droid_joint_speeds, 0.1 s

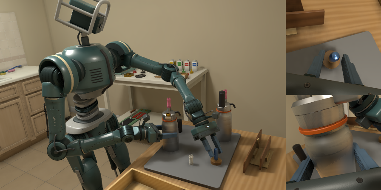R joints 2 16 -36 107 -138 21 -28, 450 34 104, 66 74 -16, 75 -66 0, 74. L joints 73 11 -97 56 -118 36 32, 664 4 62, 55 -31 -78, -48 -88 2, 36. Torso joints 474. Base. Camera 909 -864 631, -52 79 -32, 85 53 -9

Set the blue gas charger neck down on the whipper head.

[0.00, 0.00, 0.00, 0.00, 0.00, 0.00, 0.00, 0.40, 0.00, 0.00, 0.00, 0.01, -0.01, 0.01, 0.02, 0.67, 0.000, 0.000, 0.000, 0.00]
